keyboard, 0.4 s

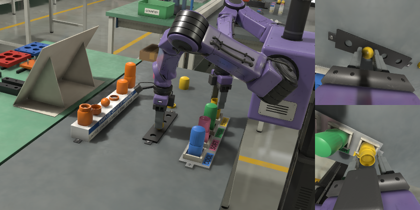R 290 598 1348, 0 100 0, -28 0 96, 56. L 65 650 1235, 0 100 0, 15 0 99, 34. Base. Camera 682, 4 42 90, 100 -9 0

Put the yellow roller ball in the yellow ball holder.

R> a17 r44 w28 L> d16 r56 w8 x6
